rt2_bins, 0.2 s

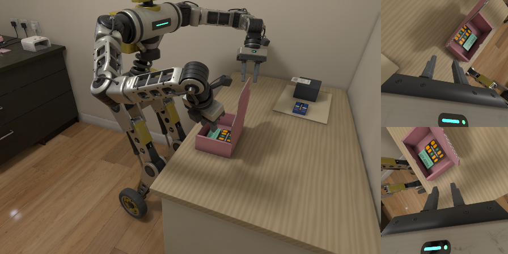R 522 -276 181, -3 46 -89, 98 -15 -11, 30. L 487 97 194, 22 -42 -88, -78 -62 10, 39. Base. Camera 831 -833 600, -46 69 -56, 82 57 2

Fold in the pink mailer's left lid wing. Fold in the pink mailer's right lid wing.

0 151 139 129 137 119 162 186 136 124 125 125 118 89 179 128 128 128
